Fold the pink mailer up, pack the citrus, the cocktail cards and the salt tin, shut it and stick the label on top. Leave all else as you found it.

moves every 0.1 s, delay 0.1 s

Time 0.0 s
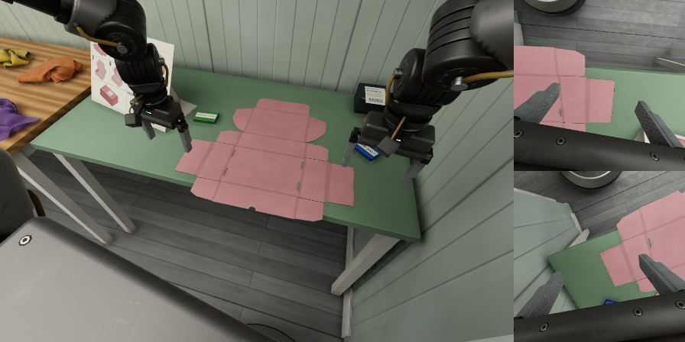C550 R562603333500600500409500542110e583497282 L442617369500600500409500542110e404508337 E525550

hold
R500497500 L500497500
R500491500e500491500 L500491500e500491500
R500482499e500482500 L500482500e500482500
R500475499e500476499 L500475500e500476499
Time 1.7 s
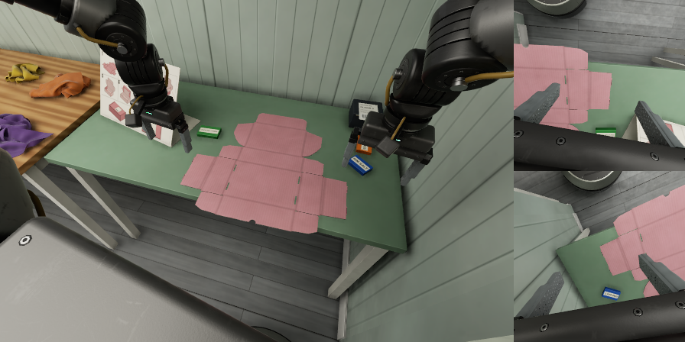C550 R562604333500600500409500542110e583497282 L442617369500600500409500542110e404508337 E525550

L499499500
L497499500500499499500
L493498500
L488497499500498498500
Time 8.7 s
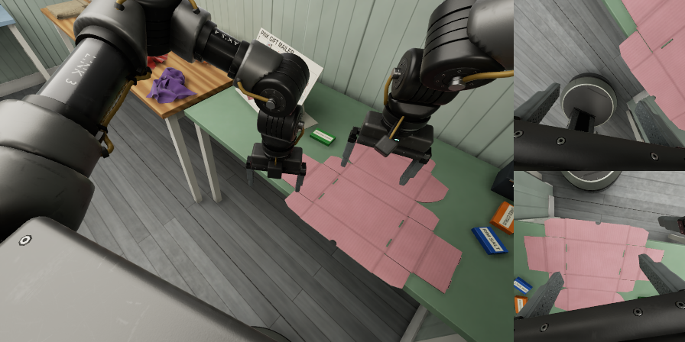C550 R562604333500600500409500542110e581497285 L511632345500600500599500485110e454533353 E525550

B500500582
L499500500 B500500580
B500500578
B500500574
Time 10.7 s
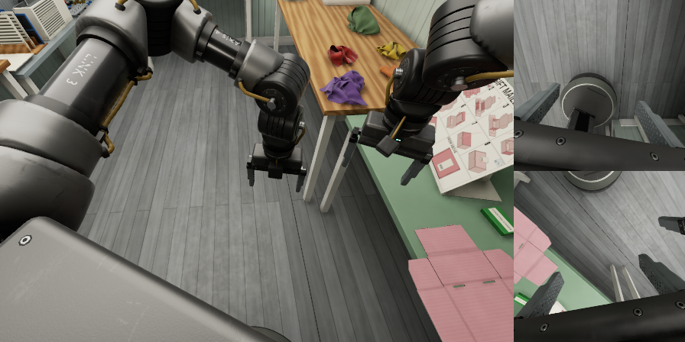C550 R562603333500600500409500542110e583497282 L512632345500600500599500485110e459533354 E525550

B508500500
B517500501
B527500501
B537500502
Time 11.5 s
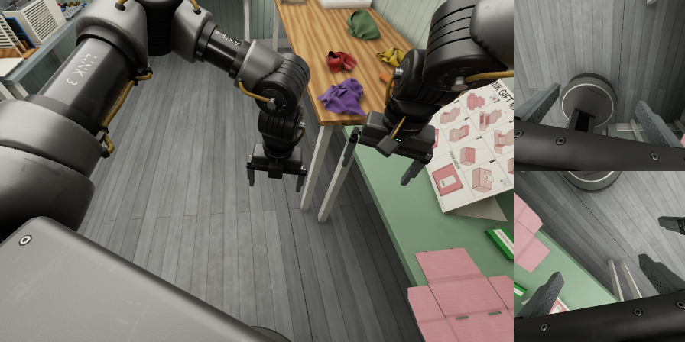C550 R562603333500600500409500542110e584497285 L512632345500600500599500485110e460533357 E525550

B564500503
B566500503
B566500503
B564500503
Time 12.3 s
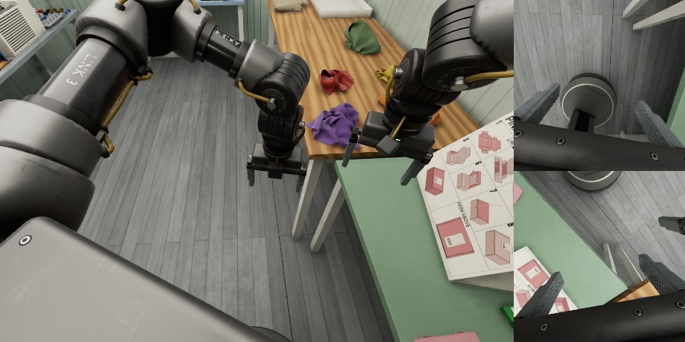C550 R562604333500600500409500542110e584497284 L512632345500600500599500485110e459533356 E525550

B533500501
B524500501
B515500501
B505500499
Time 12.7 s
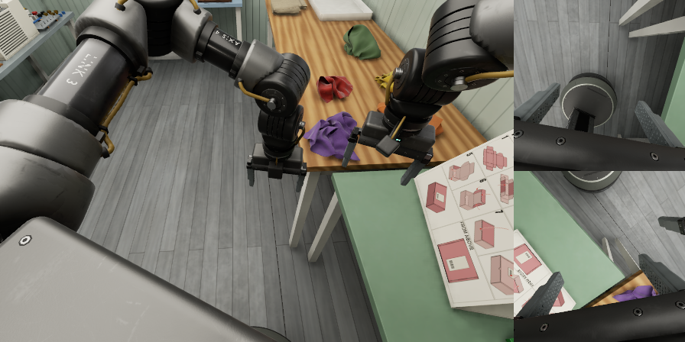C551 R562604333500600500409500542110e583497281 L512632345500600500599500485110e459533353 E525550

B500500494
B499500487
B500500479
B500500471
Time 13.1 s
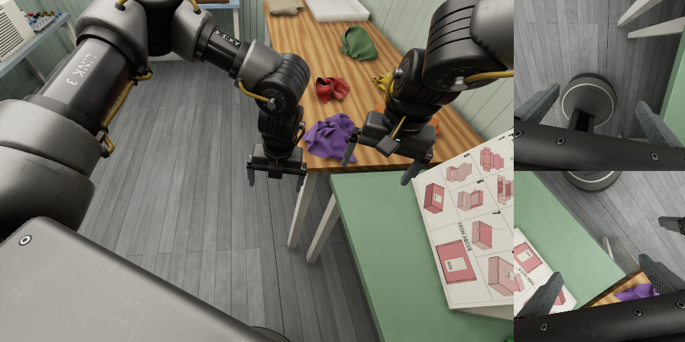C550 R562603333500600500409500542110e584497282 L512632345500600500599500485110e461533355 E525550

R503501501 L502501501 B500500463
L502500500 B500500456
B500500450
B500500445
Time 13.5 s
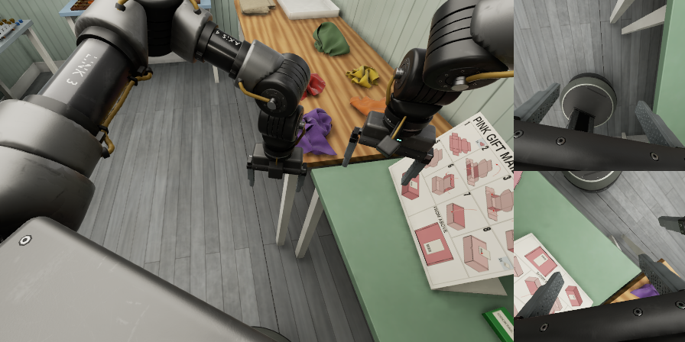C550 R562604333500600500409500542110e583497281 L512632345500600500599500485110e459533354 E525550

B500500438
R501500499 L501500500 B500500434
B500500429
B500500425
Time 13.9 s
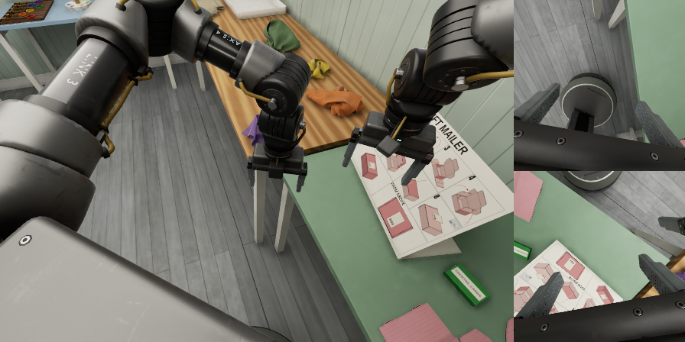C550 R563603333500600500409500542110e585497279 L512632345500600500599500485110e463533355 E525550

B500500421
B500500420
B500500417
B500500417
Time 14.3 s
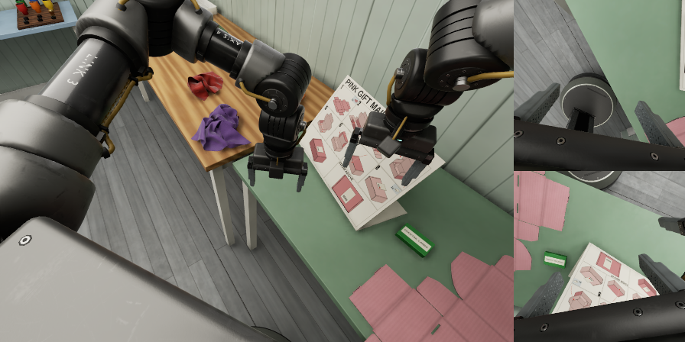C550 R562603333500600500409500542110e585497279 L512632345500600500599500485110e463533355 E525550

B500500416
B500500418
B500500418
B500500421
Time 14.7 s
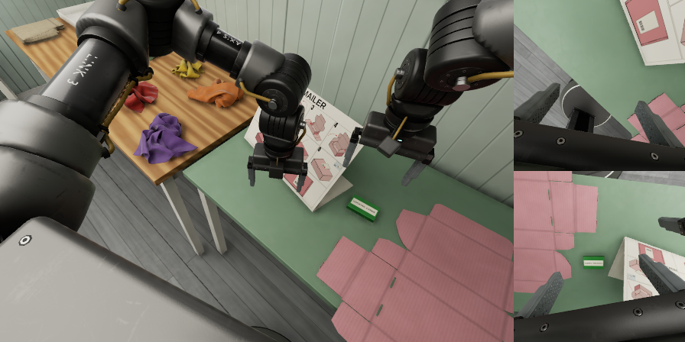C550 R562603333500600500409500542110e585497279 L512632345500600500599500485110e463533355 E525550

B499500424
B499500428
B500500431
B501500436
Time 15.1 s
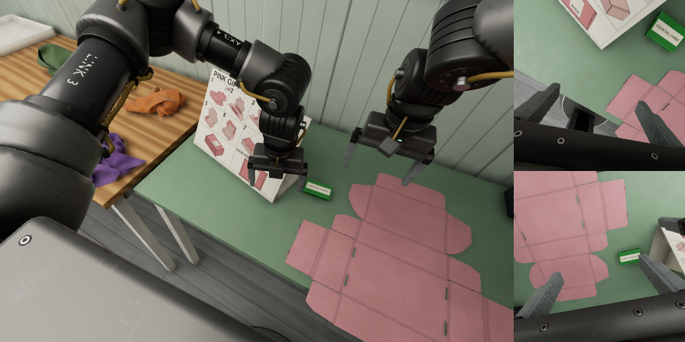C550 R562603333500600500409500542110e585497279 L512632345500600500599500485110e463533355 E525550

B500500442
B500500448
R499500500 B500500454
B500500461
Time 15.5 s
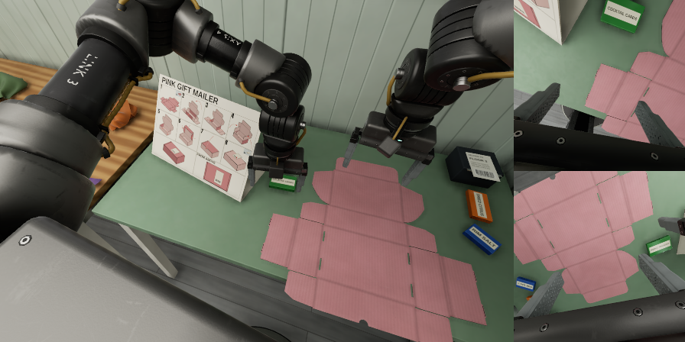C550 R562603333500600500409500542110e584497280 L512632345500600500599500485110e461533355 E525550

R499500500 B500500469
L499500500 B500500476
L498500500 B500500484
R498500501 B500500492
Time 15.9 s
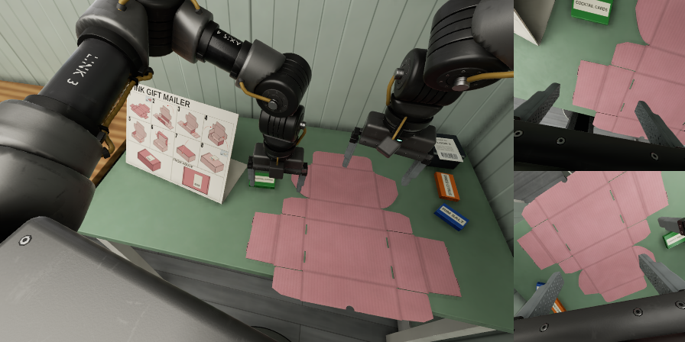C550 R562604333500600500409500542110e583497282 L512632345500600500599500485110e459533354 E525550

hold
hold
hold
L500500500
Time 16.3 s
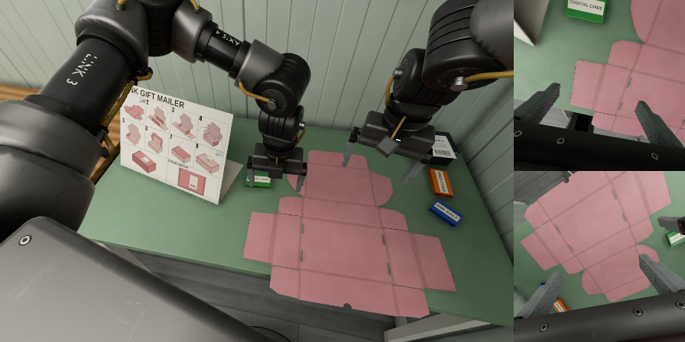C550 R562604333500600500409500542110e583497282 L512632345500600500599500485110e459533354 E525550

hold
hold
hold
E490502
E466506
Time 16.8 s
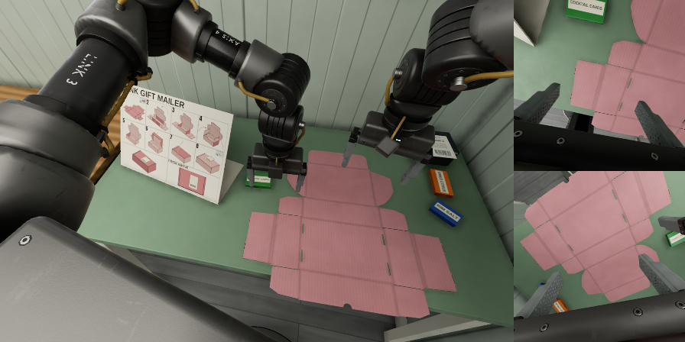C550 R562604333500600500409500542110e583497282 L512632345500600500599500485110e459533354 E524550

E432511
E400517
E380520
E377521
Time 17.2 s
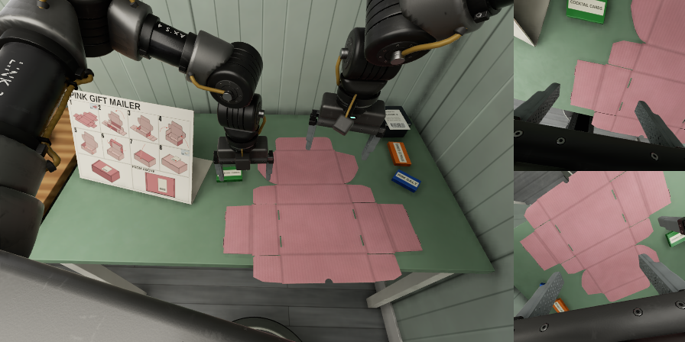C553 R537603345500600500402500520110e569497300 L485632345500600500600500508110e432532342 E511553

E391518
E421513
hold
hold
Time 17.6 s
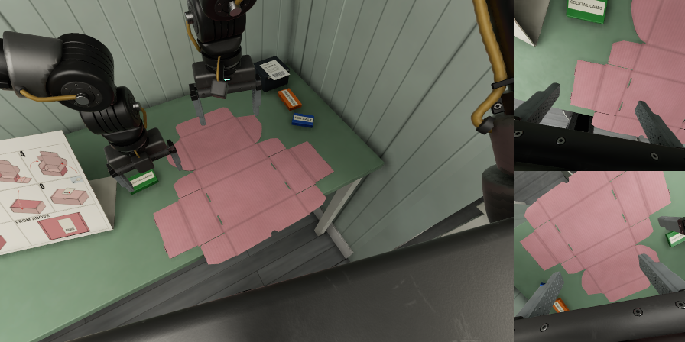C557 R480601350500600500404500472110e529495326 L434630326500600500585500553110e388531299 E484557

hold
hold
hold
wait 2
R511510511500520500460 L499502501500500500460
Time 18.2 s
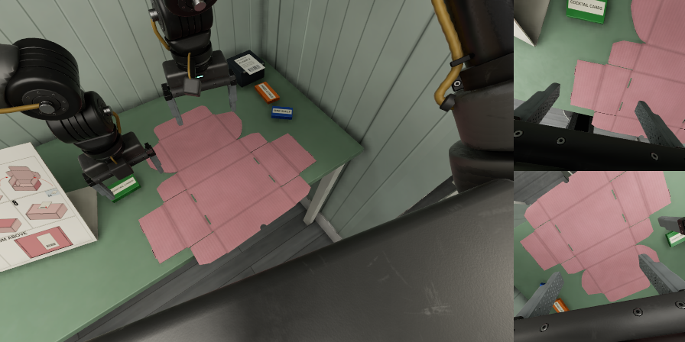C558 R472601349500600500406500465110e523495328 L428630322500600500581500559110e384531291 E480558

R521520521500541500460e521524528 L497505502500500500460
R527525528500551500460e531537538 L497508503500500500460
R527525529500552500460e534543538 L498508504500500500460
R527526528500552500460e532542532 L498507503500500500460
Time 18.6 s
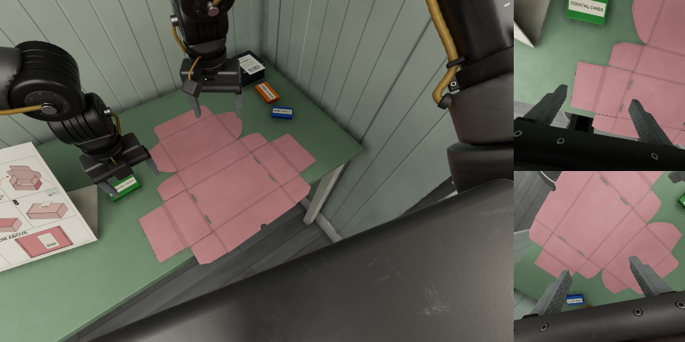C558 R480609357500600500402500519070e534508341 L427632323500600500581500559076e384533292 E480558

R527525526501552500460e530542527 L496506502500500500460
R526524525501551500460e526535520 L496506501500500500460
R526524526500551500466 L496507502500500500460
R526525527500552500500 L497507503
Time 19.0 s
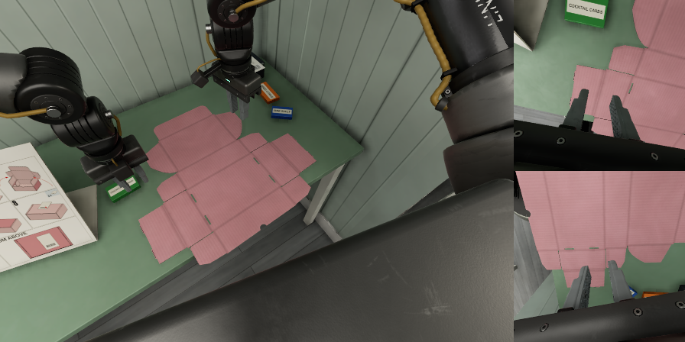C558 R491619368500600500441500581012e545523350 L426635324500600500581500559018e384535292 E480558

R527525528500552500500 L497507503
R526525527501552500500 L497506503
R527525527501552500500 L497507502
R526525526500551500500 L497507502
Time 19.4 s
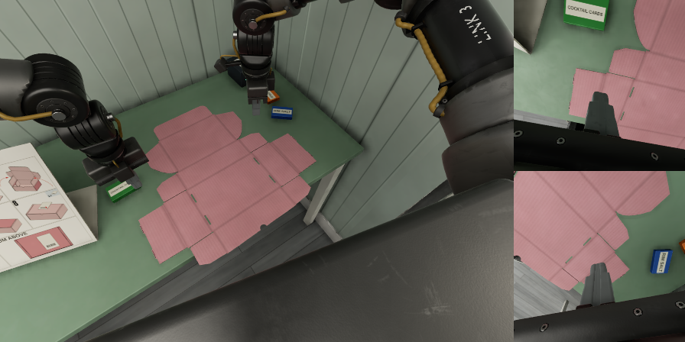C558 R502630379500600500511500599000e552535353 L424638325500600500581500559000e383537292 E480558

R526526526500550500500 L496509503
R520529524500544500500 L496514505
R514533522501536499500 L496521506
R505538517501523499500 L496531508
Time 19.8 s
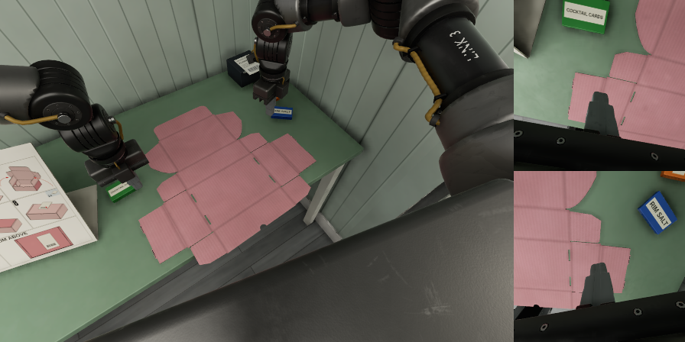C558 R511641390500600499570501571000e554548355 L423643327500600500581500559000e383541293 E480558

R497543512501512500500 L496539510
R491547510501505500500 L496545512
R489545508 L496544512
R492529505 L497529508
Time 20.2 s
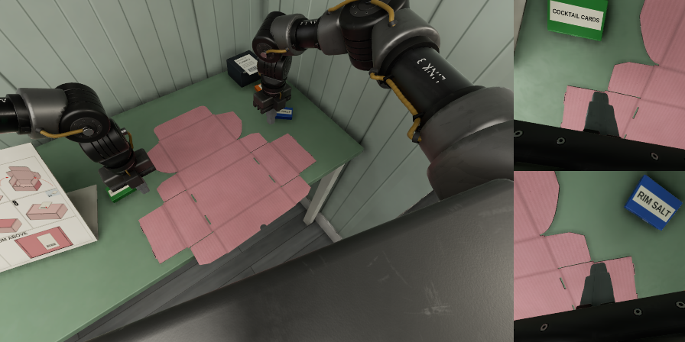C558 R510659395500600500582500558000e544562353 L421659331500600499581500559000e387555296 E480558

R496511502 L498512503
R499500500
hold
hold
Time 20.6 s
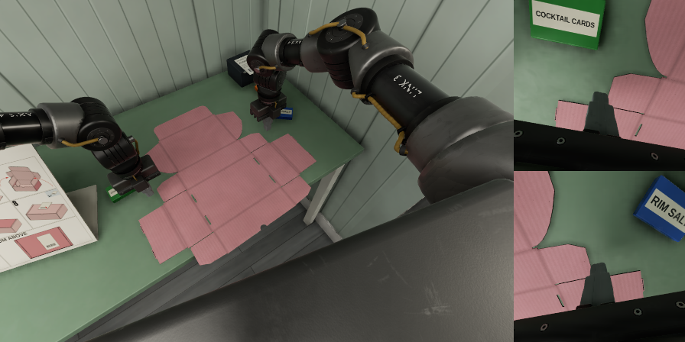C558 R509664396500600500581500558000e542565352 L421665332500600500581500559000e388557296 E480558

hold
hold
R500500501
hold
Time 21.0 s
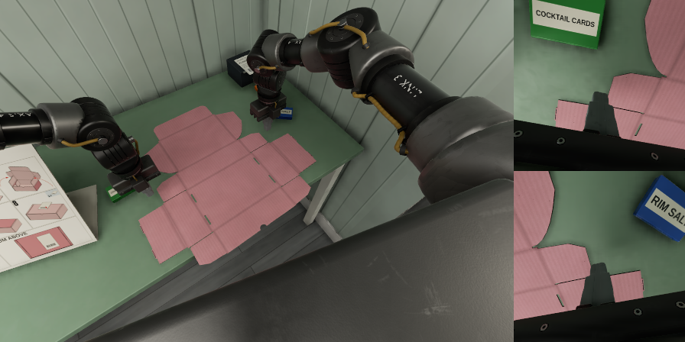C558 R509664396500600500581500558000e542565352 L421664332500600500581500559000e388557296 E480558

hold
hold
R499515499 L501515501e507508504
R499529498 L502528501
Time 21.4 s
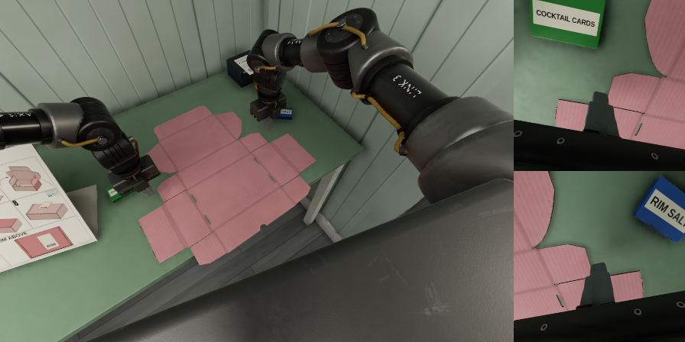C558 R509665396500600500581499558000e541566352 L421665333500600500581500559000e389558297 E480558

R499528497 L503527501
R498514499 L501514502
R499505500 L501505501
hold
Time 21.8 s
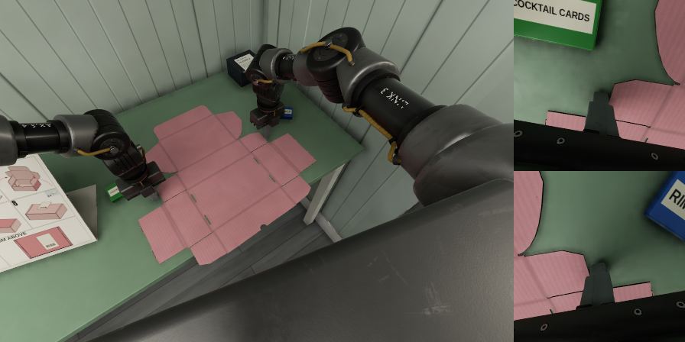C558 R509673395500600500581500558000e538572350 L421673333500600500581500559000e392563297 E480558

R500501499
hold
hold
R499500498 L502500500
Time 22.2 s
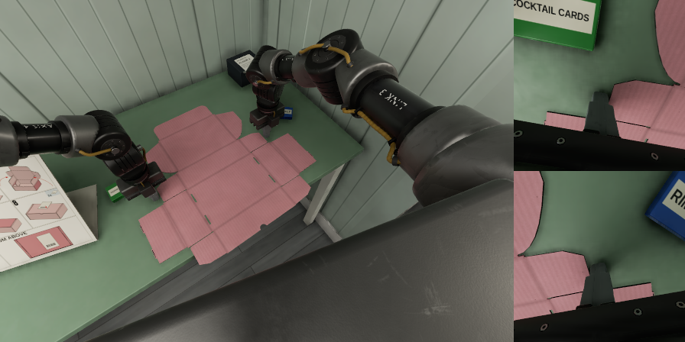C558 R508673396500600501581499558000e538572350 L421673333500600500581500559000e391563298 E480558

R497500497 L503499501
R496500497 L505499503
R495499496 L504499504
R496497497 L503497502
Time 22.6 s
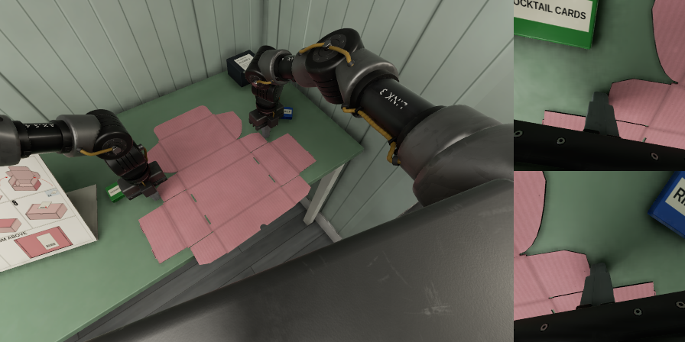C558 R508673395500600500581499558000e538572350 L423673334500600500581500559000e393563298 E480558

R497493498 L502493501
R496489498 L503489502
R495486497 L504486503
R494484496 L505484504
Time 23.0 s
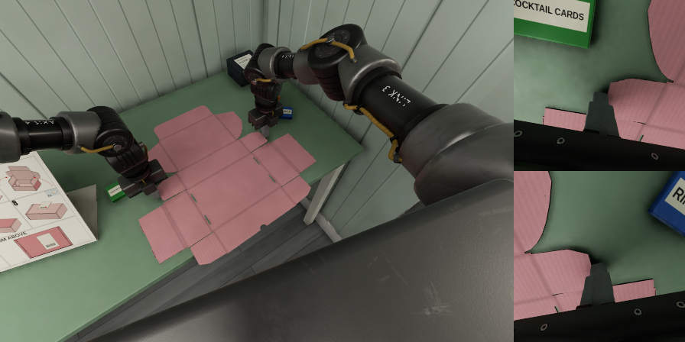C558 R507670394501600501581499558000e539569351 L423670334500600499581501559000e393561298 E480558

R493483495 L507482505
R491481494 L509481506
R491483494 L509483506
R500497501 L500497499
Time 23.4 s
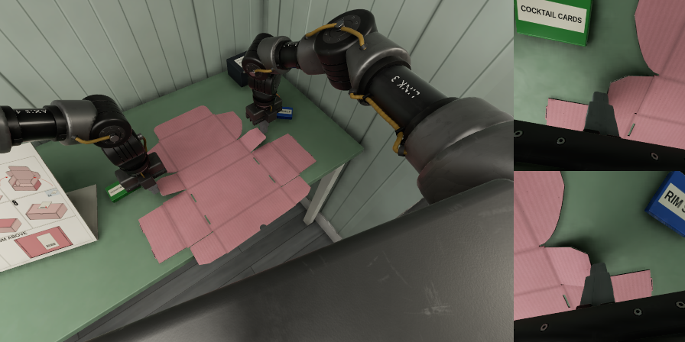C558 R505663393501600501581498558000e541563353 L425663336500600499581501559000e393556299 E480558

R511513509499500501500 L489513492
R512527509 L487526492
R505529504 L494529497
R497517498 L503517502
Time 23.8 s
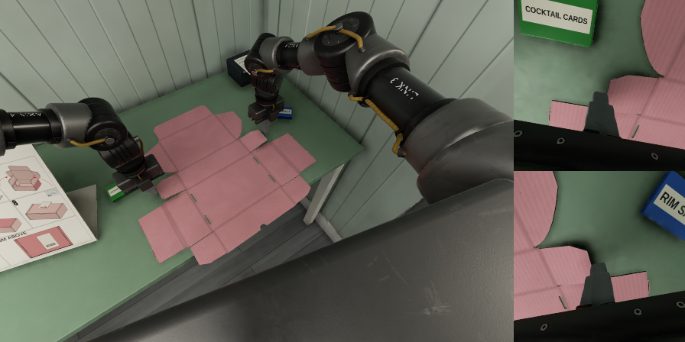C558 R508669395500600500581500558000e539570351 L422669333500600500581500559000e391562297 E480558

R493499495 L509499505
R489483493 L511484507
R487477489 L514477509
R480476485 L521475514e515481509
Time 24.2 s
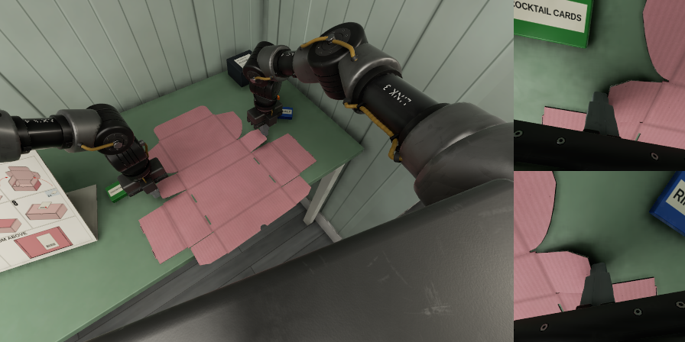C558 R506668394501600501581499558000e540567352 L424668335499600499581501559000e393560299 E480558

R474481481 L527479518
R466491475 L535489524
R461505472 L540503528
R464513476 L536512527
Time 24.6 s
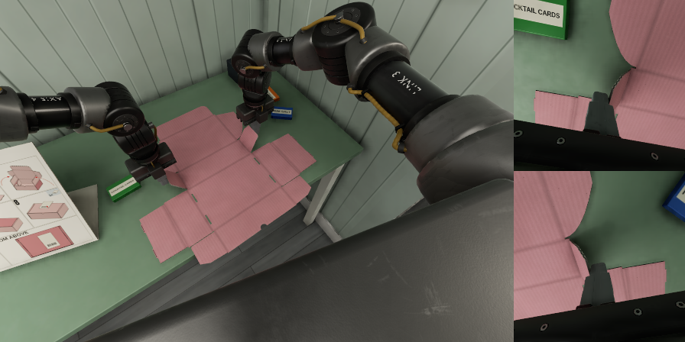C558 R495661386501600500581499558000e536563352 L435661343500600500581500559000e405557305 E480558

R468519477 L531518524
R475529481 L523528517
R486527493 L512527512
R494516497 L505516505
